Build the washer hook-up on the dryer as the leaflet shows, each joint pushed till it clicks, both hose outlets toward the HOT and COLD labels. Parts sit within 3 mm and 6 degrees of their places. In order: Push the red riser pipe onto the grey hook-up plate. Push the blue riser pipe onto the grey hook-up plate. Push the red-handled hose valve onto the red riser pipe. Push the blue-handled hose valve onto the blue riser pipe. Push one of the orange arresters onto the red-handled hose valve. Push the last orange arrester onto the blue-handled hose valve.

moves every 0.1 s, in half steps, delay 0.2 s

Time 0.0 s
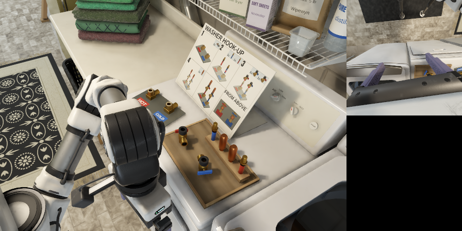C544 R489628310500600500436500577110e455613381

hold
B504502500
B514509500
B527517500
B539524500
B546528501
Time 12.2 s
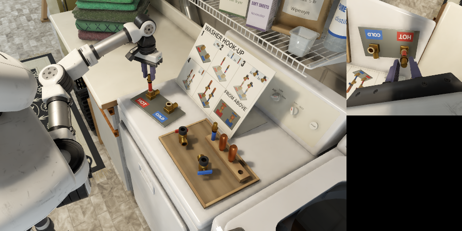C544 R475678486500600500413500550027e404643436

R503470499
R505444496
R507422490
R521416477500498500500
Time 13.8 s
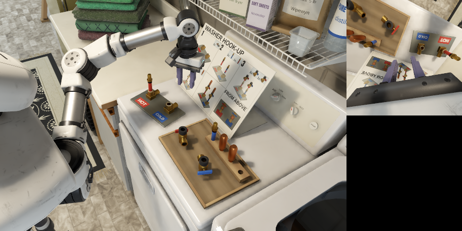C544 R514657446500600500409500542036e428627434

R573514423500496500500
R567528429498496499500
R559542441498496499500
R540552460
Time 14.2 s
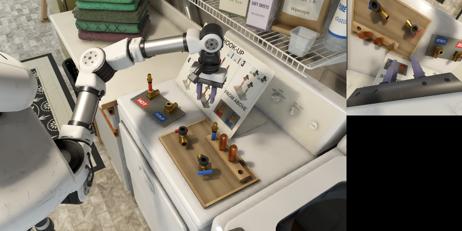C544 R531661430499600500408499539036e442626433

R520554479
R508542493
R503526499
R500512500
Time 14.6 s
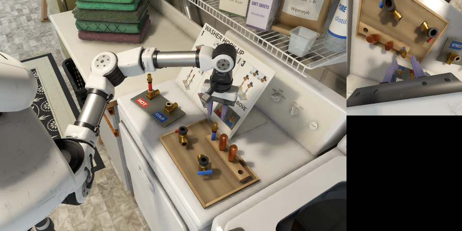C544 R538672422499600500408499538036e451629433

R500504500
R500502500
hold
hold
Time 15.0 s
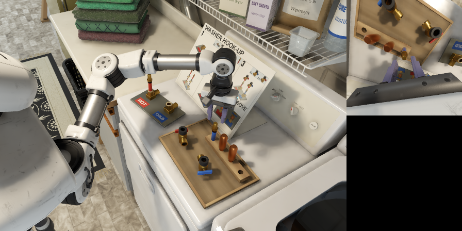C544 R538674422500600500408500538036e451631434

hold
R500506500500498500496
R500514500500498500495
R500526500
R500534500
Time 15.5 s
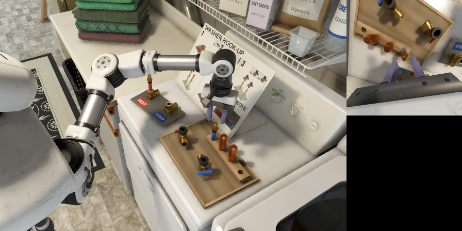C544 R538675422500600500407500537036e451631434

R500530500500500500495
R500520500500500500496
R500512500
R500508500
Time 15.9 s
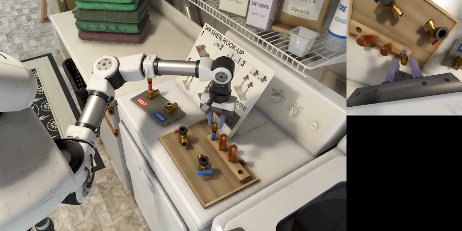C544 R538681422500600500407500537026e450634435

hold
hold
R500500500500500500474
hold
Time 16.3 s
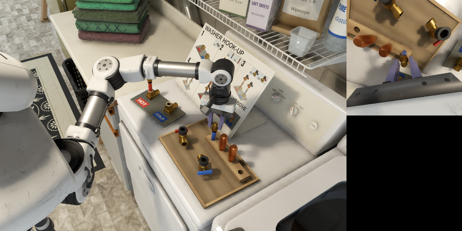C544 R538683422500600500407500537027e450635435

hold
hold
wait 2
R500488500
R500470500
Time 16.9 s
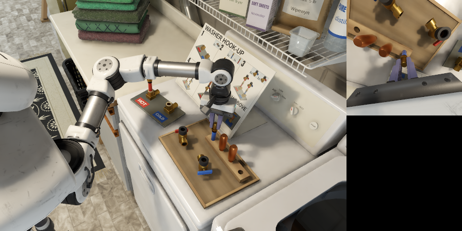C544 R538683422500600500407500537014e450635435

R497440501e498468487
R492418507e495458484
R478412520
R462422537
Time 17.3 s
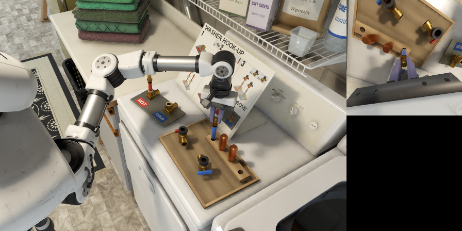C544 R538674422500600500407500537014e450632434

R446446555
R431470570
R424492577
R422506578
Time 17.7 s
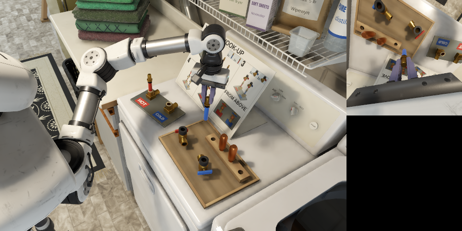C544 R528659432500600500407500537014e444625433

R422512578
R423512579
R424510577502500501500e439510499
R430512571
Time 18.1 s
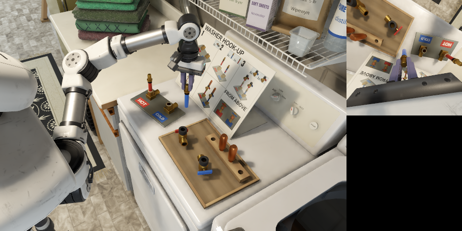C544 R511660449500600499407500537014e428628435

R446524555
R464536537
R481532519
R494522506
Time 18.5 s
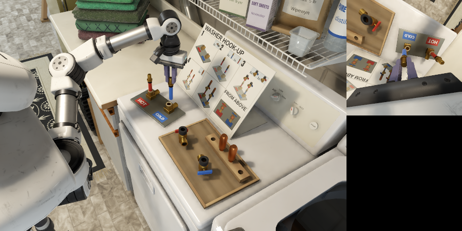C544 R497664462500600500407500537014e417632435

R500512500
R500506500
R500502500
hold
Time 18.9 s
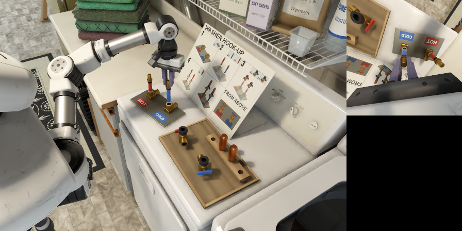C544 R496669464500600500407500537014e414635436

hold
R501510503
R501518503
R499522502
R500522500
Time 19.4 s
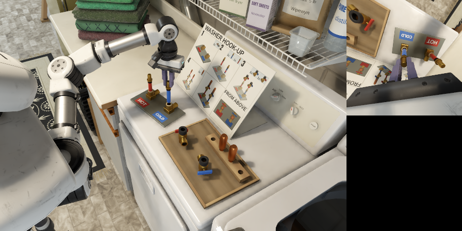C544 R496670464500600500407500537014e414635436

R500522500
R500524500
R500522500
R499518502
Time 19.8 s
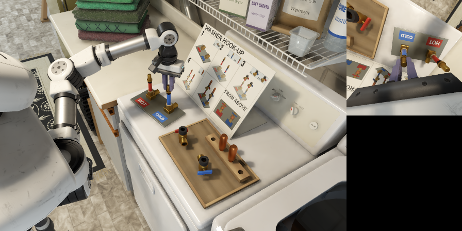C544 R496676464500600500407500537014e413638437

R499512502
R500512500
R500504500
R500498500
hold
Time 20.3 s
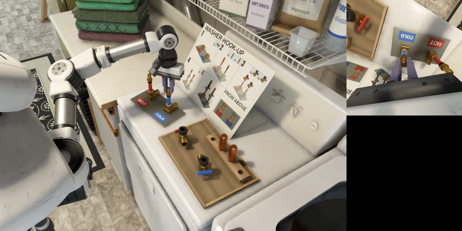C544 R496678464500600500407500537014e413639437

R499496502
hold
hold
R500498500501500498514
R500500500500500500512
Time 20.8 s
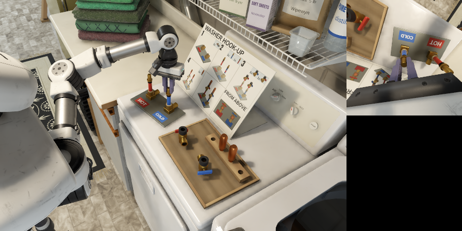C544 R496678464500600500407500537014e413639437

hold
hold
hold
hold
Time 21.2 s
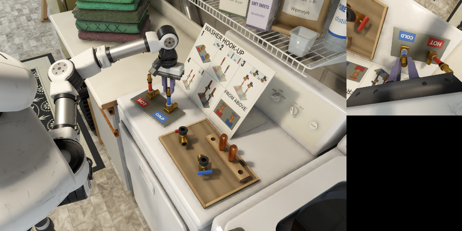C544 R496678464500600500407500537025e413639437

hold
hold
R500490500500500500525
R500474500
R500450496500494500500
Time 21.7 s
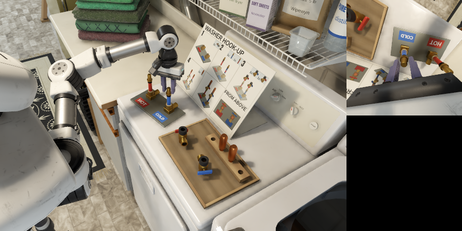C544 R496677464500600500407500537026e413639437

R502434488500484500500
R509436471500476500500
R515450451500472500500
R523474433500468500500
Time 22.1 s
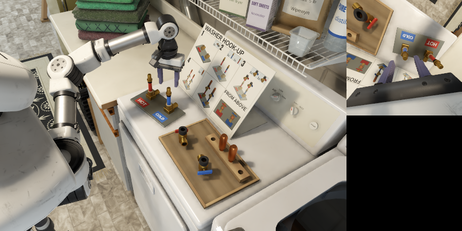C544 R496666462500600500404500530051e414634436

R525500420500466500500
R527516415498464499500
R527522415498464499500e505478491
R527528417498466499500e510482494
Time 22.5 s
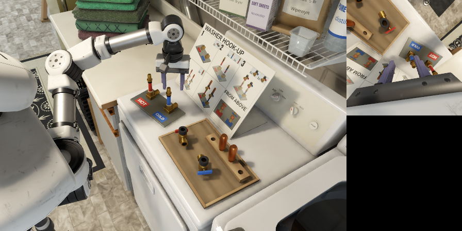C544 R501662447500600501400500505051e416628433

R523532419498466499500e519510508
R521544427498464499500e520522513
R520556442498466499500
R513558464498476499500e510520510
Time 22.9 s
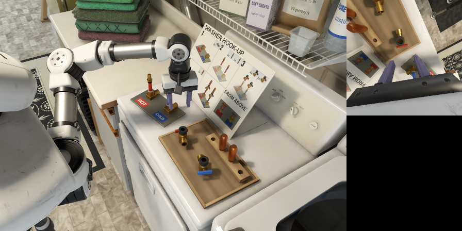C544 R507668429500600501402500479051e418626433

R506552480500486500500e510544519
R502538492500492500500e507542517
R501522498
R500510500
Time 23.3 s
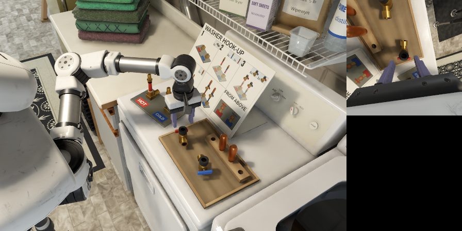C544 R510681422500600500407500462051e421634436

R500504500
hold
hold
hold
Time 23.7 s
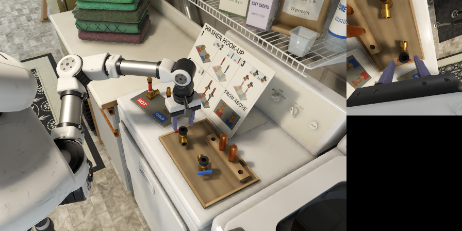C544 R510682422500600501407500462051e421634437

R500506500500500500496
R500516500500500500494
R502526501
R502534501
R500530500
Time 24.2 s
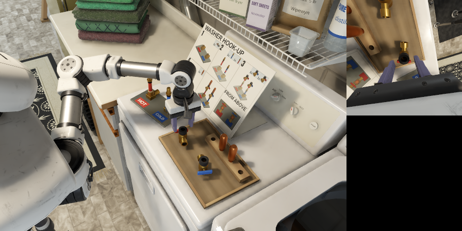C544 R510685422500600501407500462051e421635437

R500518500500500500497
R502512501
R502508501
R500504500
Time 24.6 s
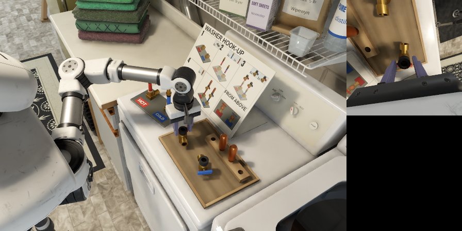C544 R510690422500600500407500462042e421638438

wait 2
R500500500500500500460
R500500500500500500460
R500500500500500500460
R500500500500500500463
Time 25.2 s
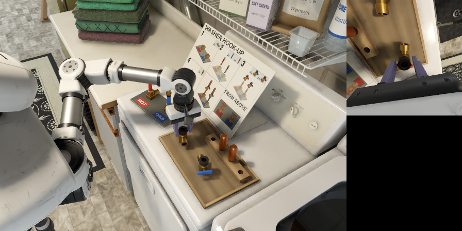C544 R510691422500600500407500462042e421638438

hold
hold
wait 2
R500488500
R500470500500502500500
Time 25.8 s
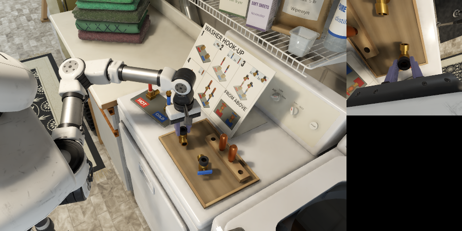C544 R510691422500600500407500462030e421638438

R498442504500506500500
R496418507500510500500
R490406519500520500500
R478406536500530500500
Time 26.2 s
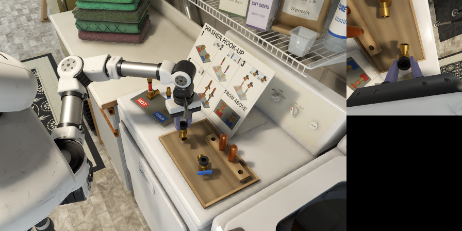C544 R510682423500600500406500465030e421636437

R470416556500534500500
R462432571500536500500
R456450583502536501500
R452462590502534501500e471490491
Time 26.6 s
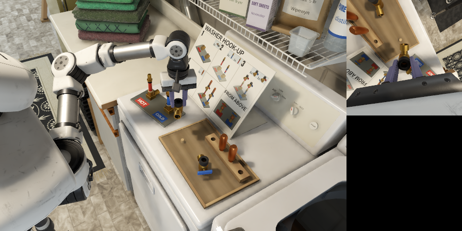C544 R504663432501600500401501487030e419631435

R453468593502534501500e472476485
R453468593502536501500e478490490
R450470593502536501500e488496496
R452472594502534501500e490480488
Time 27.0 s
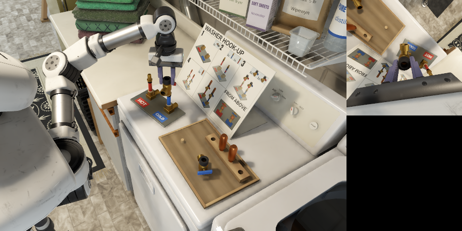C544 R494654452500600500401500514030e413630434

R452470594502534501500e499478488
R451470592503534499500e508490498
R457486584503530499500
R464508571502526501500
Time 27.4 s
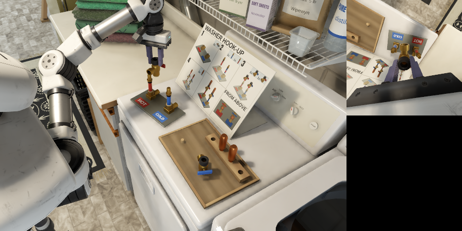C544 R483648472500600499408501539030e411627432

R475532550502518501500
R487546529502510501500
R495542513
R500526504
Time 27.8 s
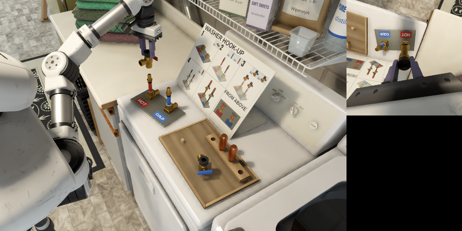C544 R475653486500600500416501555030e412631434

R500512500
hold
R500500500
hold
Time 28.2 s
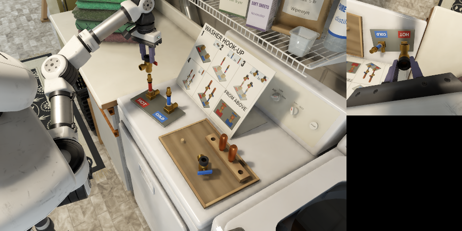C544 R475657486500600500416500555030e410633434

hold
R501508498500498500500
R499516497500496500500
R499522497
R500522500
R500522500
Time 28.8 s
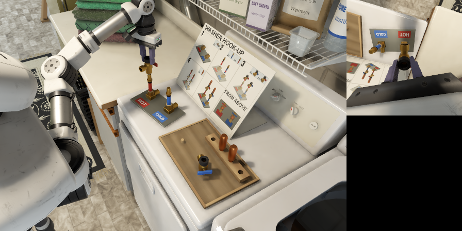C544 R475659486500600500415500553030e409634434

R500522500
R500520500
R498518499
R498512499
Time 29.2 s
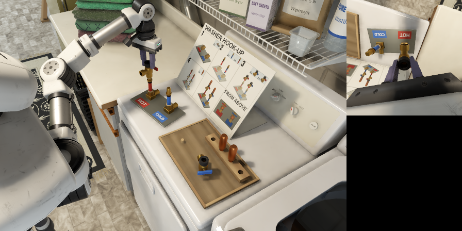C544 R475664486500600500416500554030e408636435

R499510502
R498504499
R498496499
hold
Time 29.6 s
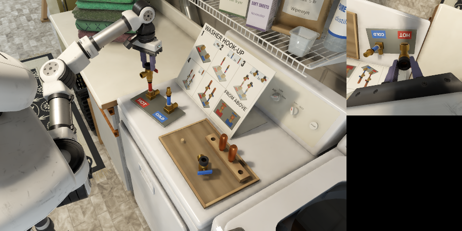C544 R476665486500600500416500553030e408637435

R498494499
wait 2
R498498499500500500515
R498500499500500500512
hold
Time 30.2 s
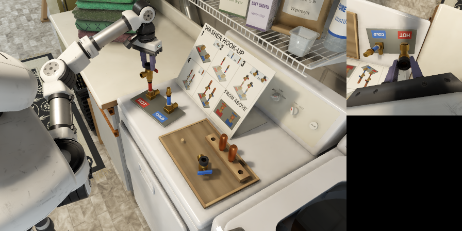C544 R476665486500600500415500553030e408637435

hold
hold
hold
hold
R500488500500500500509
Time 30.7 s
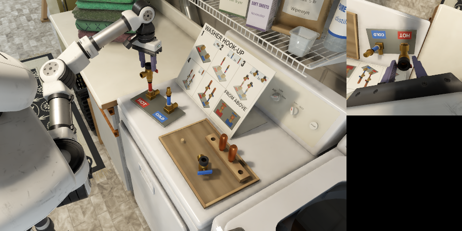C544 R475665486500600500415500553042e407637435

R500470500
R503444495500504500500
R506424489500508500500
R515422472502516501500
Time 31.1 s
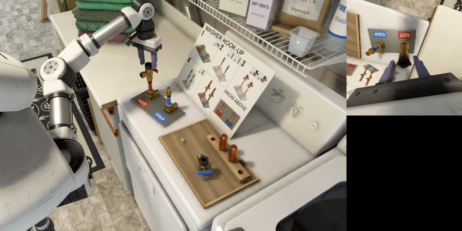C544 R475659486500600500416501554051e409634434

R523432453502522501500
R535460430500528500500
R544488414500532500500e498490495
R546512409499532502500e496500498
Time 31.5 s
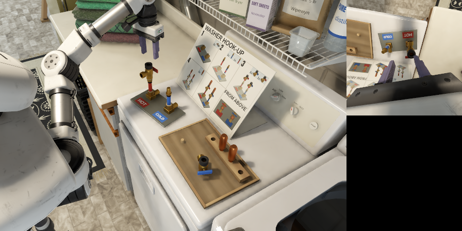C544 R479645478500600500424500564051e413628433

R547524407499532502500e500508504
R550530407498532499500e504516509
R548530406498532499500e513514509
R548530406498534499500e520512509
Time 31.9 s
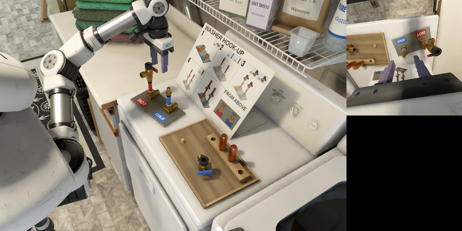C544 R490648458500600501442499581051e412627432

R548530406498534499500
R548530406498534499500
R550530407500532500500
R550530407499532502500
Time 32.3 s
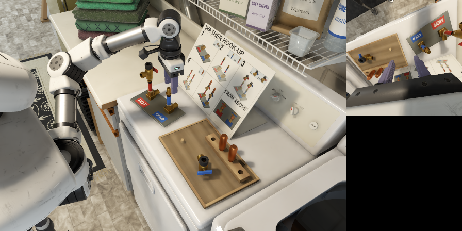C544 R500654438500600500464500593051e416630434

R548530406497532501500
R547528407498534499500e554502504
R547528407500534500500
R547528407500532500500
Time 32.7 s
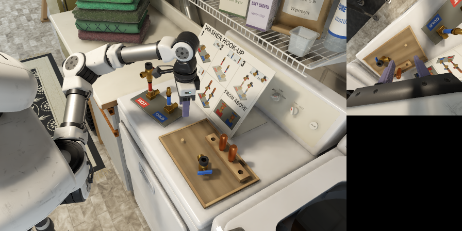C544 R511661417500600500488500599051e427632436

R546532409498532499500
R542544418498530499500
R537554431500526500500
R525560454500518500500
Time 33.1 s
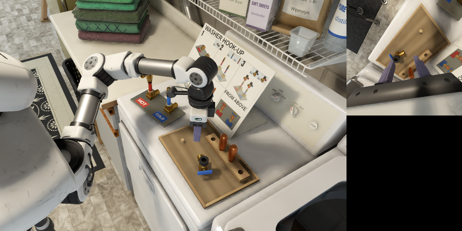C544 R522668397500600500513500599051e442633436

R513558475e516522504
R505542491498502499500e503514504
R501526498
R500512500
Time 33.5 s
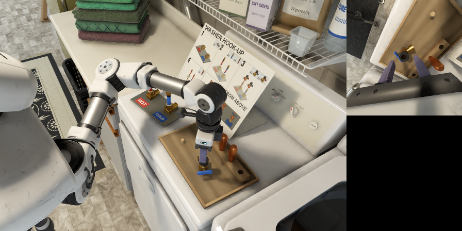C544 R526680388499600500524500597051e452637436

R500504500
hold
R500500500
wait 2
R500506500500500500496
R502514501500500500495
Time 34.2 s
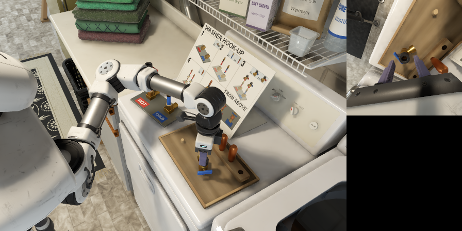C544 R526682388500600500524500597051e452639436

R502526501
R501532498
R501528498
R502518501501500498496
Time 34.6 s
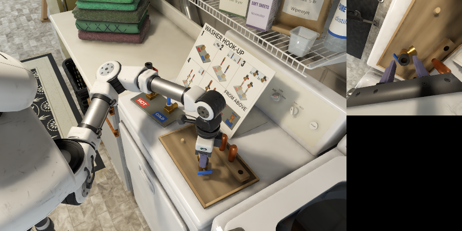C544 R527687388500600500524500597046e452640437

R500512500
R500508500500500500500
hold
hold
